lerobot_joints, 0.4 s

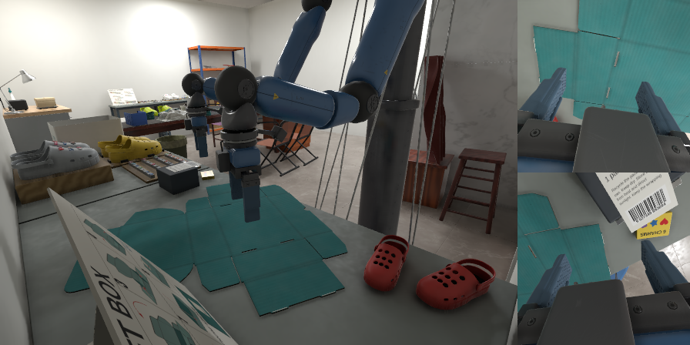R joints -7 23 81 0 -104 7, 570 -152 144, 0 0 -100, 0 -100 0, 94. L joints 13 20 85 0 -106 -13, 546 320 144, 0 0 -100, 0 -100 0, 94. Torso joints 780. Base. Camera 665 794 387, -29 -89 -34, -95 32 -4
{"right_j1.pos": -7.3, "right_j2.pos": 23.3, "right_j3.pos": 80.9, "right_j4.pos": 0.0, "right_j5.pos": -104.2, "right_j6.pos": 7.3, "right_grip.pos": 100, "left_j1.pos": 12.6, "left_j2.pos": 20.4, "left_j3.pos": 85.4, "left_j4.pos": 0.0, "left_j5.pos": -105.8, "left_j6.pos": -12.6, "left_grip.pos": 100, "t1.pos": 779.5, "forward.pos": 0.0, "left.pos": 0.0, "turn_left.pos": 0.0}

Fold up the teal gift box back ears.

{"right_j1.pos": -7.0, "right_j2.pos": 23.3, "right_j3.pos": 80.9, "right_j4.pos": 0.1, "right_j5.pos": -104.2, "right_j6.pos": 7.1, "right_grip.pos": 100, "left_j1.pos": 12.3, "left_j2.pos": 20.4, "left_j3.pos": 85.6, "left_j4.pos": -0.1, "left_j5.pos": -105.9, "left_j6.pos": -12.3, "left_grip.pos": 100, "t1.pos": 779.5, "forward.pos": 5.6, "left.pos": 91.1, "turn_left.pos": -0.1}
